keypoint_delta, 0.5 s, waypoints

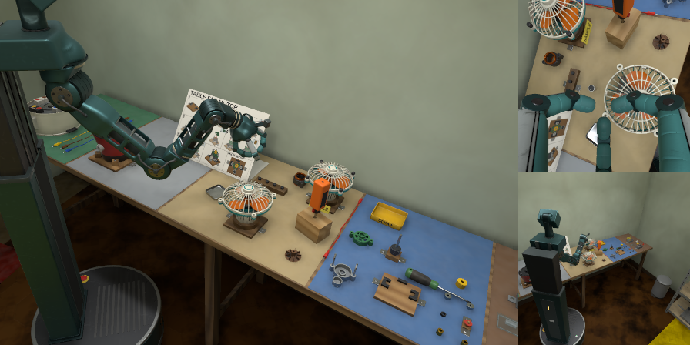R 43 694 1122, 45 89 4, -64 35 -68, 23, tips 0 -21 136, 17 10 135, -17 10 135. Base. Camera 1747, 4 56 83, 100 -7 0

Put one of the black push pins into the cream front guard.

R507503499501501504494503498t500500501i502501501m498501500 B620493429
